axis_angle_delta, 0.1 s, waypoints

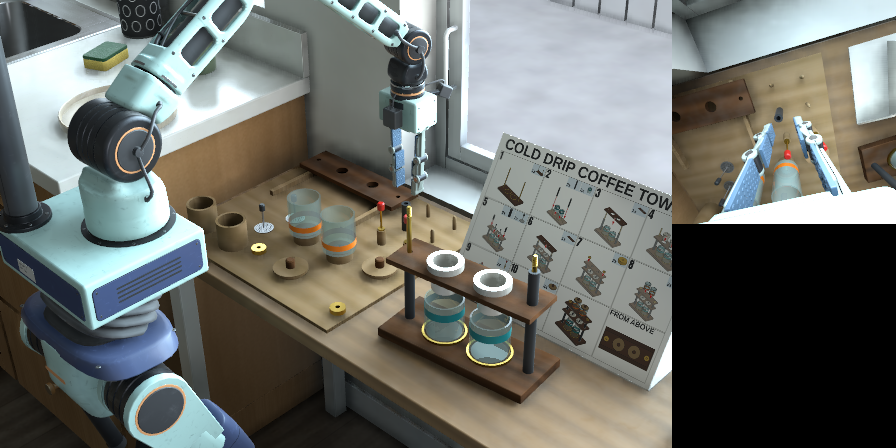R 611 -55 869, -1 0 -100, 0 -100 0, 36. Base. Camera -690 -1292 1881, 57 63 -53, 73 -69 -4

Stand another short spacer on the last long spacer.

position: 0.5 1.0 -1.8; rotation: 0.35 -0.91 0.20 0.6
base: 0.0 0.0 0.0
